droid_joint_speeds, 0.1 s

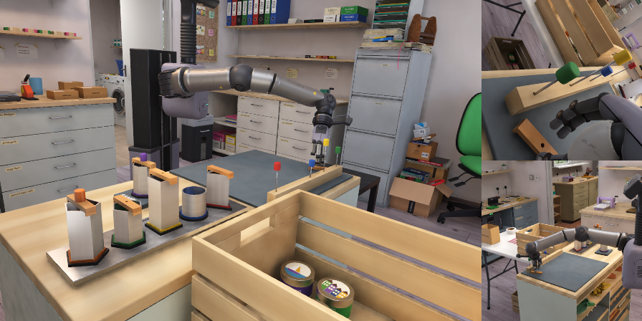R joints 102 11 45 43 -83 -88 117, 634 -214 42, 0 0 -100, -1 -100 0, 27, tips 13 20 104, 20 59 105, 5 59 106, -9 34 56. Torso joints 736. Base. Camera 691 -1290 340, -28 92 -28, 95 31 5

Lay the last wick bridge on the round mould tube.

[-0.06, 0.00, -0.03, -0.01, 0.00, 0.06, 0.03, 0.67, 0.000, 0.000, 0.000, 0.000, 0.000, 0.000, 0.000, 0.000, 0.000, 0.000, 0.000, 0.000, 0.000, 0.000, 0.000, 0.00]
